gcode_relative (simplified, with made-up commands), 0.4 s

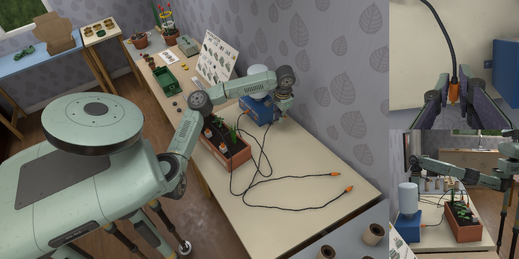R 816 113 141, 0 7 -100, 7 100 7, 13. Base. Camera 267 -560 1001, 14 69 -71, 90 -39 -20

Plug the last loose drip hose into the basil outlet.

G91 G1 X0.0 Y0.0 Z0.0 A0.0 B0.0 C0.0 S0.3
M100 (base) 2.1 7.0 0.0
